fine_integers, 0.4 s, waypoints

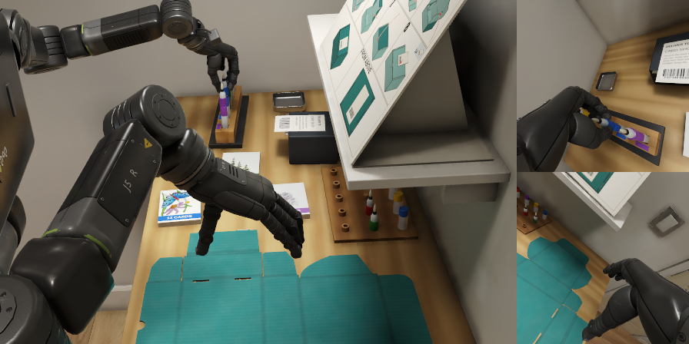R 407 -199 262, 0 0 -100, 100 0 0, 96, tips 15 -12 123, 21 106 124, 4 106 125, -13 107 122, -28 104 102. L 404 567 129, -1 0 -100, -78 -62 0, 9, tips 16 -34 124, 24 -58 126, 6 -58 125, -9 -41 58, -21 -39 53. Base. Camera 384 -882 807, 5 84 -54, 99 -9 -5
40686,-19948,26171,22214,22200,68,9600,1494,-1205,12306,2111,10566,12424,395,10633,12532,-1254,10669,12162,-2815,10436,10223,40429,56699,12904,28267,-13648,-91,889,1566,-3422,12413,2368,-5827,12553,585,-5794,12513,-941,-4053,5827,-2099,-3949,5289,0,0,0

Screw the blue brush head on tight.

40663,-19925,26185,22208,22193,71,9600,1492,-1200,12307,2112,10562,12425,393,10631,12533,-1256,10666,12164,-2815,10434,10224,40407,56837,12894,21127,-23257,-16,0,1570,-4235,12114,2270,-5331,12354,585,-5394,12314,-1042,-4207,5636,-2081,-4017,5220,-10,-5,0
